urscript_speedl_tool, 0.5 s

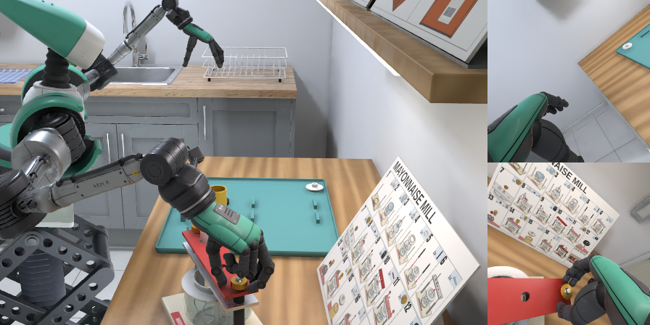R -8 474 757, 0 100 0, 99 0 -17, 34, tips 15 23 124, 24 71 125, 6 72 125, -10 40 66, -21 39 60. L -138 346 1896, 0 100 1, -100 -1 5, 96, tips 15 12 123, 21 -106 124, 4 -106 125, -13 -107 122, -28 -104 102. Base. Camera 640, 0 35 94, 100 0 0

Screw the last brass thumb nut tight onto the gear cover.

speedl(in_tool([0.000, 0.000, 0.000, 0.00, 0.00, -0.62]), a=5) # right
rq_move(166) # right
set_thumb([0.000, 0.000, 0.000]) # right
set_index([0.000, 0.000, 0.000]) # right
set_middle([0.000, 0.000, 0.000]) # right
set_ring([0.000, 0.000, 0.000]) # right
set_little([0.000, 0.000, 0.000]) # right
speedl(in_tool([0.000, 0.000, 0.000, 0.00, 0.00, 0.00]), a=5) # left
rq_move(0) # left
set_thumb([0.000, 0.000, 0.000]) # left
set_index([0.000, 0.000, 0.000]) # left
set_middle([0.000, 0.000, 0.000]) # left
set_ring([0.000, 0.000, 0.000]) # left
set_little([0.000, 0.000, 0.000]) # left
set_base([0.000, 0.000, 0.000])
